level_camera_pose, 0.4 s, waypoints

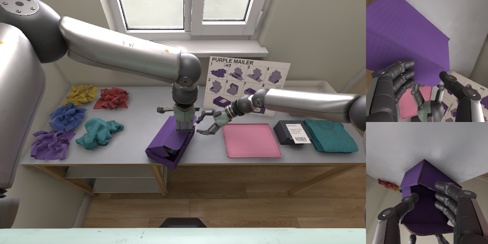R 85 614 450, -77 64 -2, 26 28 -92, 33, tips 0 -26 145, 23 25 147, 0 24 146, -23 23 147. L 3 515 412, -1 95 30, -3 -30 95, 50, tips 0 35 145, 23 -33 146, 0 -33 147, -23 -33 147. Base. Head 0 52. Camera 1480, 0 79 61, 100 0 0
R521653362423564498526528408033t500500500i500500500m500500500r500500500 L501629353499595530497470595050t500500500i500500500m500500500r500500500 B500500500 E500500

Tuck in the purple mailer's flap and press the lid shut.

R522655354421559516537567436026t500504499i500497500m500498500r500497500 L501629353499595531498469595050i500499500 E499499
